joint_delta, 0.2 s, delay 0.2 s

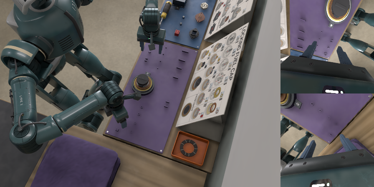R joints 106 56 -102 113 -81 88 6, 419 -238 104, 1 1 -100, 77 -64 0, 81. L joints 96 31 -86 102 -83 96 -10, 436 96 125, 0 1 -100, -99 -14 0, 68. Torso joints 320. Base. Camera 696 -619 1182, -19 42 -89, 93 36 -3

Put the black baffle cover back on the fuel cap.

L501516501505502505489500
